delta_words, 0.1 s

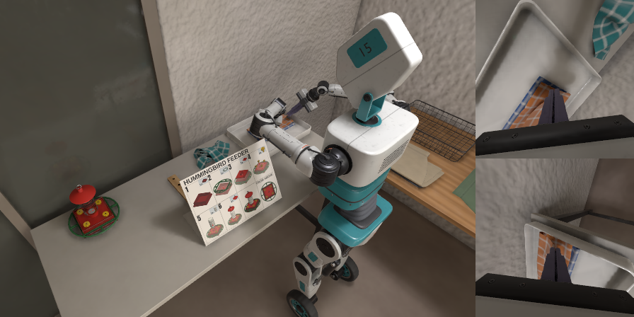R 306 1054 1486, -56 80 22, 53 55 -65, 2. L 117 1053 1323, -29 88 36, -94 -33 5, 2. Base. Camera 1120, 0 69 72, 100 0 0

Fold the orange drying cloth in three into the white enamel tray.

R right 6 down 8 near 8 close 2 L right 7 down 8 near 8 tipnear 2 cw 1 tipleft 1 close 2
